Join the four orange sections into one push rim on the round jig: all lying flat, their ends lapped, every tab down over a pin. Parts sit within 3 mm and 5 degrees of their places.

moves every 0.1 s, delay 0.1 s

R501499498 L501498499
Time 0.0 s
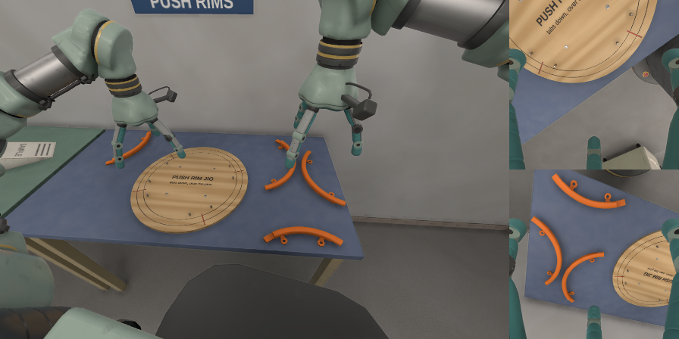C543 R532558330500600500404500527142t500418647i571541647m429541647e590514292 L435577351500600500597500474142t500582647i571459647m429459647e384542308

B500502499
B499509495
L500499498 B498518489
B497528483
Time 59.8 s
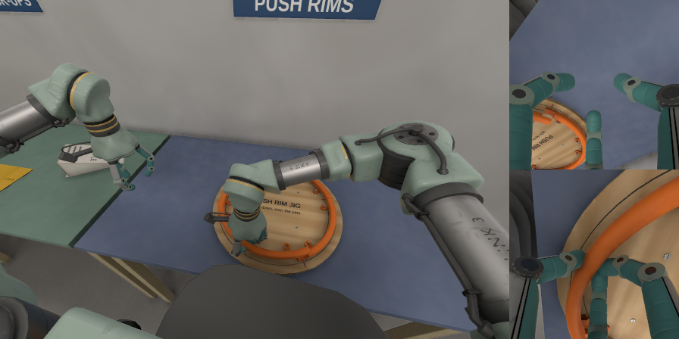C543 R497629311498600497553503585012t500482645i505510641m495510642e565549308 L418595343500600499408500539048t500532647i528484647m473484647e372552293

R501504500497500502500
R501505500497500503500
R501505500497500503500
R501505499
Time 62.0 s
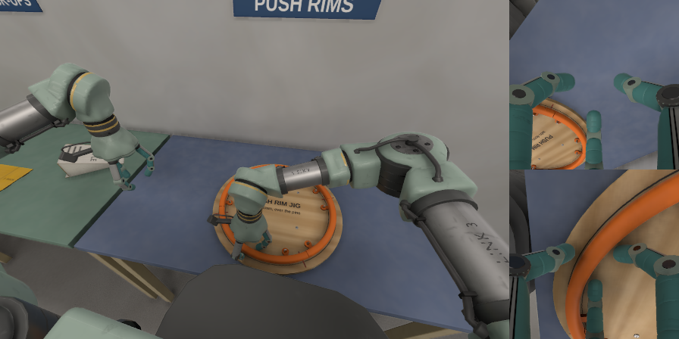C543 R497633311495600493553508584050t500467647i528517646m472517647e566554308 L418595343500600499408500539048t500532647i528484647m473484647e372552293

R519458498t500502500
R533458498m502499500
R545461497
R552466497m501500500
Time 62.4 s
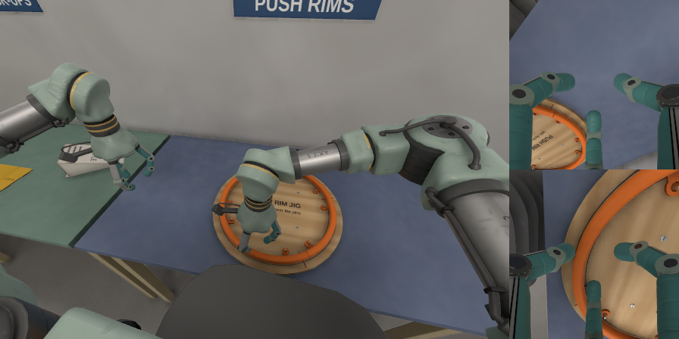C543 R503621311495600494553508585048t500468647i528516646m472516647e572545307 L419595343500600499408500539048t500532647i528484647m473484647e372552293

R556471496
R558475496
R559478496
R559480496
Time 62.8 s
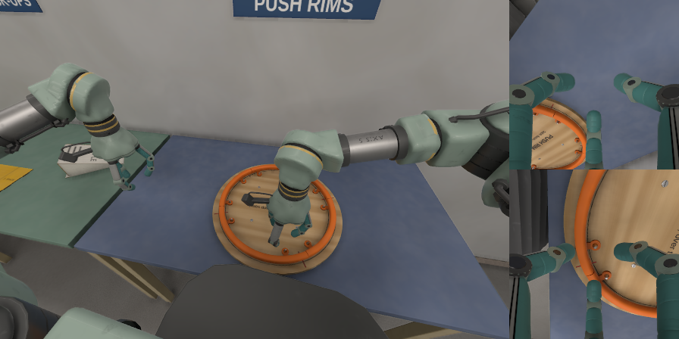C543 R521611310495600494553508585048t500469647i528516646m472516647e589537300 L418595343500600499408500539048t500532647i528484647m473484647e372552293

R554483497
R548486497
R537490497
R527493498
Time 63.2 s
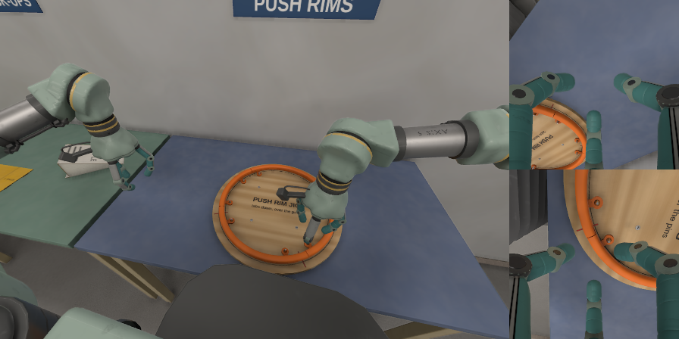C543 R538606309495600494553508584048t500469647i528516646m472516647e605532291 L418595343500600499408500539048t500532647i528484647m473484647e371552293

R515495498
hold
hold
hold
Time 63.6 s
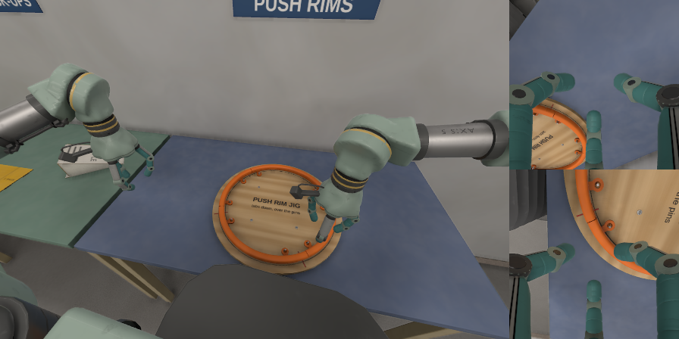C543 R543605309495600494553508585048t500469647i528516646m472516647e610531286 L418595343500600499408500539048t500532647i528484647m473484647e371552293

hold
hold
hold
hold
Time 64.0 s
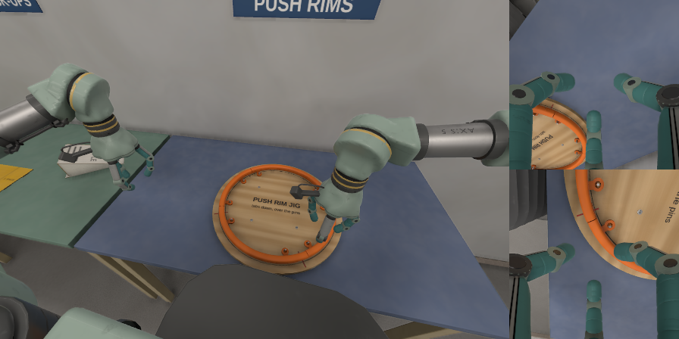C543 R544605309495600493553508584048t500469647i528516646m472516647e610531286 L418595343500600499408500539048t500532647i528484647m473484647e371552293

hold
hold
